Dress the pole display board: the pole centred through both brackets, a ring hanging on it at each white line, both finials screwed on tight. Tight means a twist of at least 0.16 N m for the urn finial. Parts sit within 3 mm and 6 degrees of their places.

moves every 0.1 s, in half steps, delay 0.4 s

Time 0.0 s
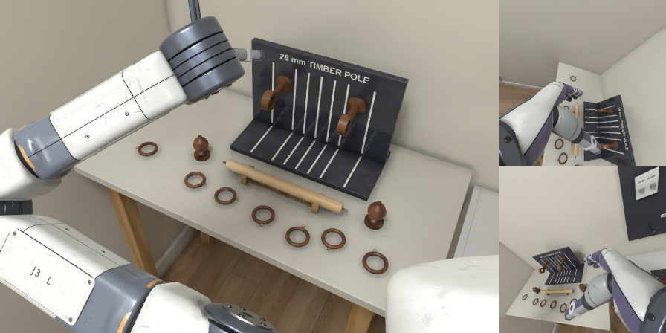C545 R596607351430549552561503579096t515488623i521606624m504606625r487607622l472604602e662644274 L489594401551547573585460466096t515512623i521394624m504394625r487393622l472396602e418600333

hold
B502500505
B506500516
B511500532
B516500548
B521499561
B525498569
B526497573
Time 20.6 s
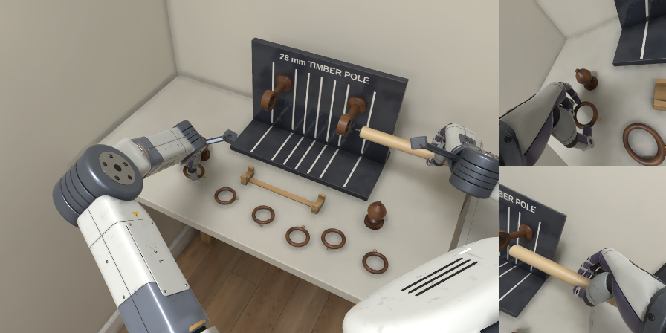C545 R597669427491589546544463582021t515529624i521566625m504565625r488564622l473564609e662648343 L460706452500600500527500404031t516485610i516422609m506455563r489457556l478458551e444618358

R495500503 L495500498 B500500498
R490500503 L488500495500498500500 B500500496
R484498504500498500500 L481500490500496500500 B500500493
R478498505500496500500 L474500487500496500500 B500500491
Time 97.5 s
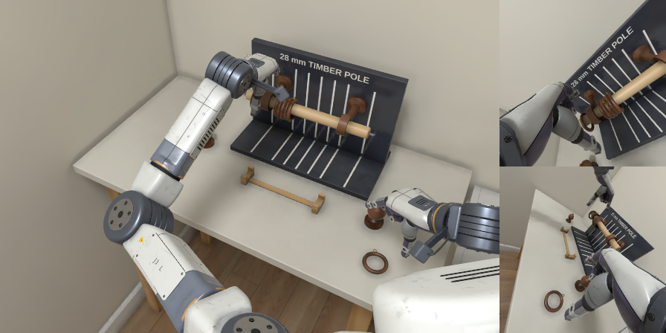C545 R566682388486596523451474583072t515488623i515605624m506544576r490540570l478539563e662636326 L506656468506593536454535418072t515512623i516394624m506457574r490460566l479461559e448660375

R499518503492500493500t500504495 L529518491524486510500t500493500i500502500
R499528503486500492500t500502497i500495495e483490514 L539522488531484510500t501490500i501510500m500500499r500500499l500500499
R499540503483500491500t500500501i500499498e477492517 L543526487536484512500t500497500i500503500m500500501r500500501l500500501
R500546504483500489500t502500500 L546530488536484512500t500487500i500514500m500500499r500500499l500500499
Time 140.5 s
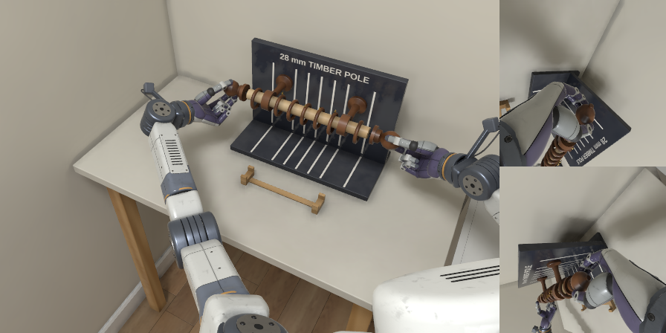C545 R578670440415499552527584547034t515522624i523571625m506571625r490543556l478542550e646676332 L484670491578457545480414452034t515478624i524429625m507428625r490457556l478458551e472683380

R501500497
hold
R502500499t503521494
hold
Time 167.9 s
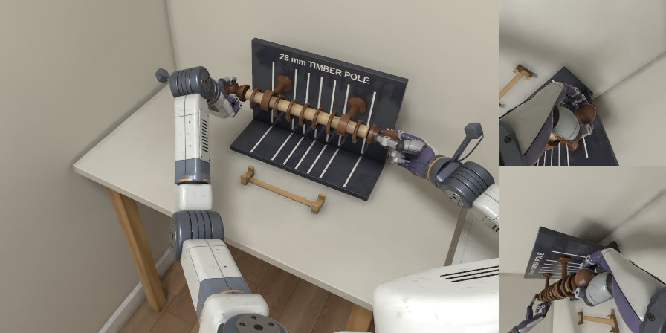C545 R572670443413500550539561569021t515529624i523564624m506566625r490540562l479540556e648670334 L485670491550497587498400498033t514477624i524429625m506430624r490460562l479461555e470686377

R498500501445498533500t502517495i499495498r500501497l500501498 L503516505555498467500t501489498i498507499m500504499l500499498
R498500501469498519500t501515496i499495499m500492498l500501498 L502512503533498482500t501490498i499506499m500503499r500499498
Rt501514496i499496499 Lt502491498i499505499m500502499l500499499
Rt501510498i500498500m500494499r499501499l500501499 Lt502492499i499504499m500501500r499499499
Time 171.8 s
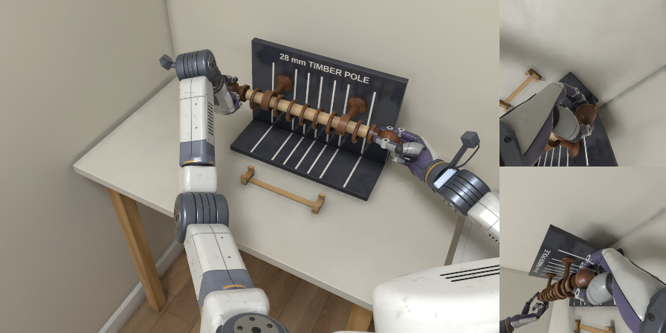C545 R572670442413499550545543579023t514529624i524567625m507567624r490541563l479540557e649672333 L486670491549519585509402516033t515478624i524429625m506430624r490460563l479461557e471680381

R498500501427498541500t503517495i499493498r500501498 L503520505574498457500t502484496i499509498r500499497l500499498
R497500502446498530500t502518495i499492498m499492498l500500499 L503516505553498468500t502485497i498508498m500504499l500499498
Rt502519494m499492497r500501498l500501498 L501512502527496483500t502487497m500503499
R497500499494498506500t502516495i499494498m499493498r500501498 L500508500509498495500t502487498i499507499m500502499r500499499l500499499
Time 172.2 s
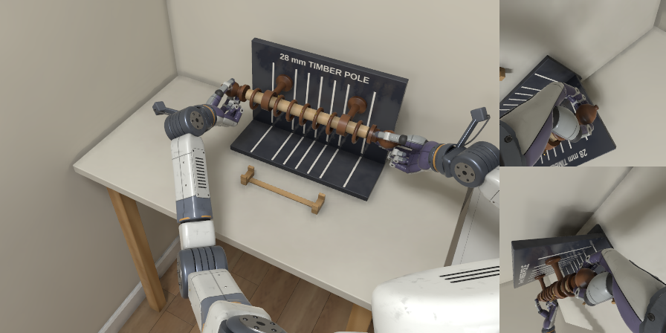C545 R572670443413500550524588541022t514529624i524566625m506566625r490541560l479540554e646662337 L486671490545457578478410463034t515478624i524429625m506430625r490460560l479460554e478702368

R497500499t502513497i499495499m500495499r500501498l500501498 Ll500499499
Rt501510497i499496499m500496499r500501498 Lm500503499r500499499
hold
L498500501500500500500
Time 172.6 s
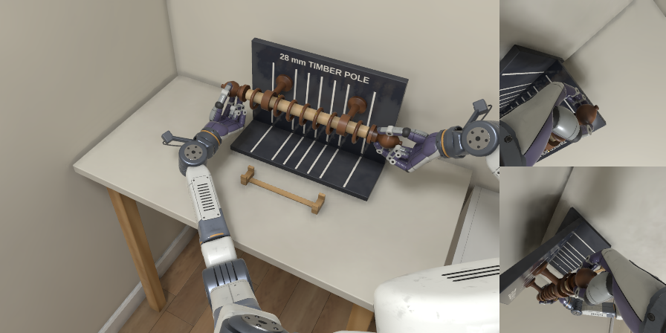C545 R572670443413501549507599512021t515529624i524565625m506566625r490542559l478541553e642660340 L486671491534428561464430438034t514479624i524429625m506430625r490459557l479459552e486705368

Lr499498499
hold
L500502500
Rt500508498i499497499m500497499 Lt501491498i499506499m500502499
Rt500503500i500499500m500499500 L500506500t500497500i500502500m500501500
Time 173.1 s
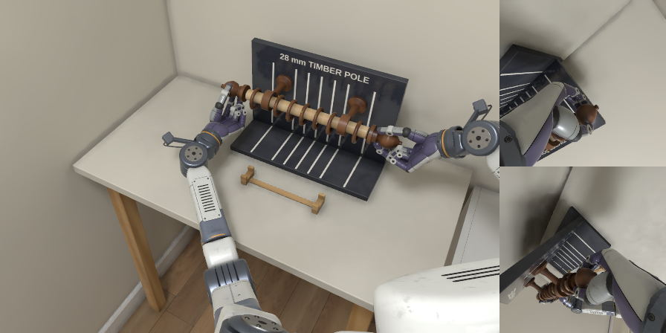C545 R572670443413500549507599512022t515529624i524566625m506566625r490543556l478542551e642661340 L486671490534427560464431437034t515478625i525429626m506429625r490457556l478458551e487705368

Rt500499500i500501500m500501500 L500508500498500501500t500501500i500499500m500499500r500501500
R498500501502500499500t500497500i500503500m500503500 Lt500503500i500497500m500497500
R498500501505500497500i500503500m500503500 L499504498492502502500t500503500i500495500m500495500
R499500503526500485500 L498498497474502515500m500497500
R501502502550502475500t500499500m500501500 L497490495451502527500t500501500
R502500499569502464500 L496482493435500539500
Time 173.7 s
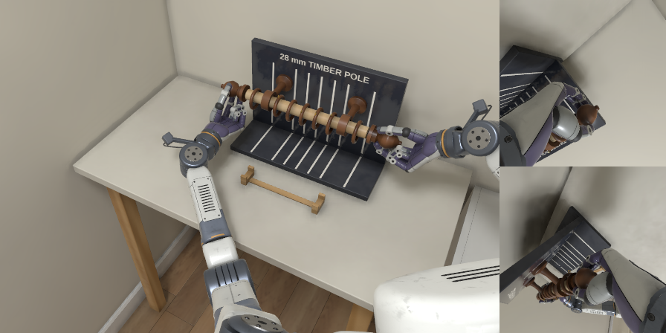C545 R572670442413500549507599512025t515527624i524567625m506567624r490543556l478542551e642661340 L486671490534428561464431437039t514482625i525427626m506428625r490458556l478458551e486705368

R501502497579500456500i500499500 L495482496421500544500i500499500
R500502500584500453500t500499500i500499500r500499502l500499501 L495482498416500547500i499500499r500501502l500501501
R497502499583500456500i500501500e508558477 L495484503416498547500t501499499r500501506l501502505
R497500499578500459500t500499500r500498506l501497503 L497484502421498544500r500501505l500501504
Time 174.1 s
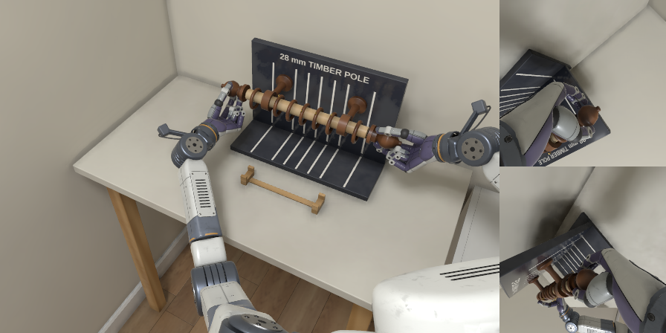C545 R572670443413500549519592534029t515525624i524569625m506569625r490543556l478542551e644662338 L486672490543447574473415455044t514484625i525424626m506425625r490458556l478458551e480704367

R502500499563500465500t500499500m500501501r500499504l501498505 L498486501435500536500i500501500m500499500l500501503
R503500501552502471500 L501488502445502528500t500499500r500500502l500500502
R501500502548502476500r500500502 L502490503450502525500r500500502
R501502502534502483500l500500502 L501492502465500519500r500500502l501500502
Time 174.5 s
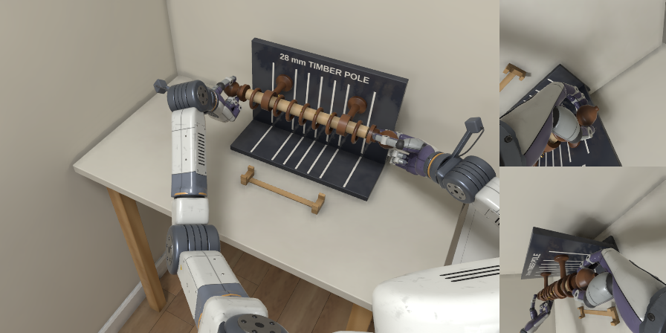C545 R571670443413500549542550576030t515524624i524570625m506569625r490542558l478541552e649668334 L485671491549509586504400508044t515483624i524424625m506425625r490459560l478460554e469685378

Rr500500502 Lr500500502
R501500502503502498500r500500502l500500502 Lr500500502l500500502
Ll500500501
R498502501500500500500r500499502 Lr500501501
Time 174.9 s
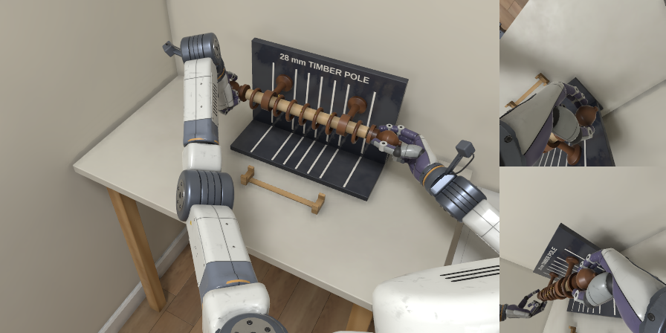C545 R571670443413500549548511587031t515524624i524570625m506570625r490541562l479539557e646682330 L485670491544549575524413543043t515483624i524424625m506424625r490459563l478460557e476658389

hold
hold
Rt500504500i500496500m500495500 Li500505500m500504500r500500501l501500501
R500500500497500502500 L501502502503500498500t501500500
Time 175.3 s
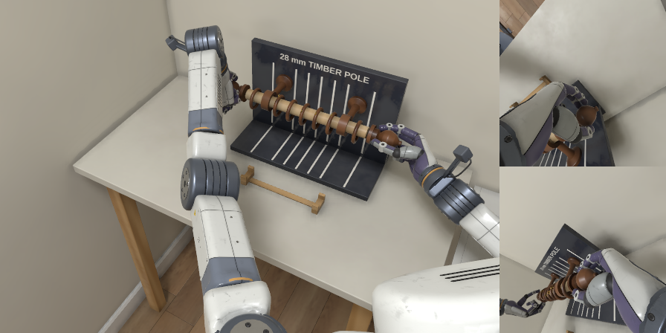C545 R571670443413500549549507587031t515524624i524570625m506570625r490541565l478539559e644685329 L485670490543552574526415546043t515483624i524425625m506424625r490459565l478461559e479652390

R500500500481500511500t500504500i500496500 L502506499519500489500i500505500m500504500
R500498500463500520500t501506499m500497499 L501508497537500480500t501492499
R500498500453500526500t502520494i499492498m500490496r500500498l501501498 L495512496547500474500t501477495i499509498m500508497r500500497l500500498
R497498499444500531500t503528490i498488496m500486494r500500497 L496512497555500467500t503464489i498516496m500514495
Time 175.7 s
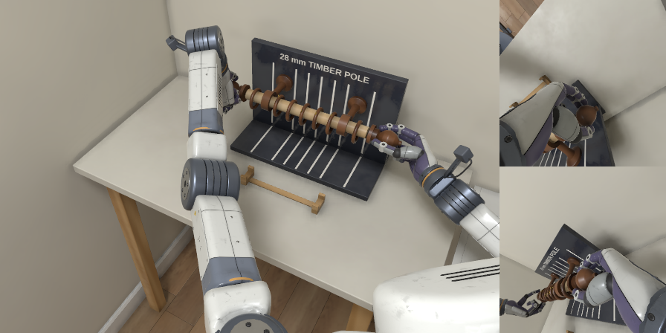C545 R572670443413500549549507587028t515525624i524568625m506568626r490540566l478539559e644685329 L485670490543552574526415545041t515483624i524427625m506426625r490460566l479461559e479652390

R500500500432498538500t502519494i499492498m500490496l501501497e517416523 L501516497567500460500t504463487i497518494m500515494r500500497l500500497
R501500502420498542500t502517495m499490497r500500497 L501518497579500456500t504465488i497519495m500515495r500500497
R501500502415498545500t502518495i499493498r500500497l500500498 L502520499586502452500t504469490i498517495m499513496r500500497l501499498
R500500500416498547500t502520494i499492498m500489497l500500498 L503520501583500452500t503473492i498513497m499511497r500500497l501499498
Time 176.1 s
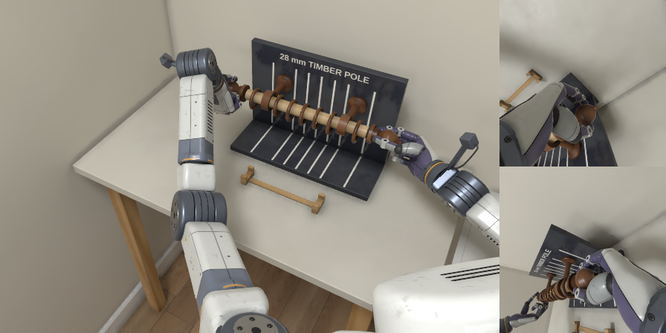C545 R572670443413499550546535582022t515529624i524566625m506566625r490540565l479539558e647678331 L485670491548527584513404523034t515479624i524430625m506430624r490460565l479460558e472669386

R500500500423498543500r500500497l500500498 L503520501576500456500t503478495i498510498m499508498r500500497l501499498
R500500500430498539500t502517495i499494498m500491497l500501498 L504520503569498459500t502484497i498507499m500505499l500500498
R497500499454498528500t501513497i499496499m499493498r500501497l500501498 L501518502549498473500t502491498i499505499m500503499r500499497l500500498
Rt501510497i499497499m499495498l500501498 Lt502493499i499504499m500502499l500500498
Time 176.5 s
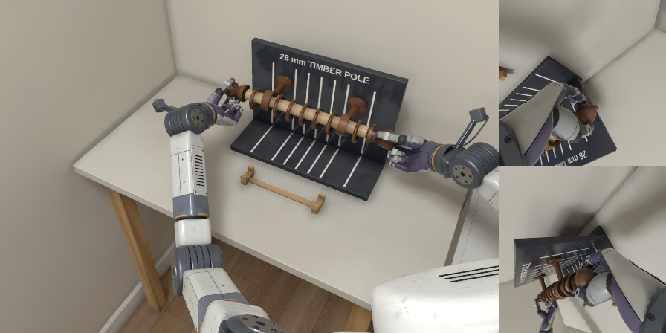C545 R572670443413500550525586544021t515529624i524565625m506565625r491540561l479540555e647663337 L486670491546460579479408466033t515478624i525430625m506431624r490460561l479460555e473699369

Rt501510498i499498500l500501498 Lt502494499i499503499m500501499l500499498
R497500499500500500500i499497499r499501499 L500508500499500498500i499505499m500502499r499498500l500499500
Rt501511497m500495499 Lt503489498i499507498m500504499
Rt501513497i499495499m500494499r499501499 Lt503484497i499510498m500507498r500499500
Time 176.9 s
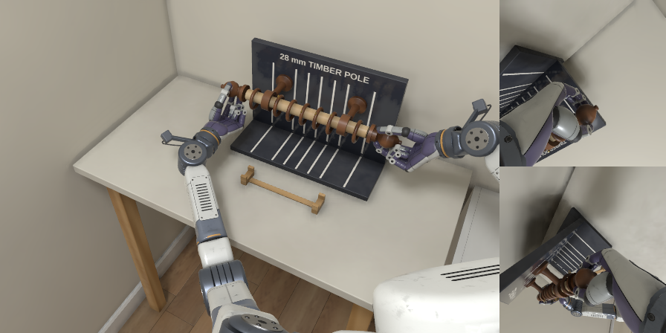C545 R572670443413500549507599512021t515528624i524565625m506565625r491541558l479541553e641661340 L485671491535428560464430438035t514479624i524429626m506430625r490460558l479459553e484705368

Rt500508498i499497499m500496499 Lt502490498i499506499m500504499l500500499
Rt500501500i500499500m500499500r501500500 Lt500499500i500501500m500500499r500501500l500500499
R498500501503500501500t500498500i500502500m500502500 L500506500498500501500t500502500i500497500m500497500
Rt500496500i500504500m500504500 Lt500504500i500495500m500495500
R498500501511500496500 L500500500490500506500i500496500
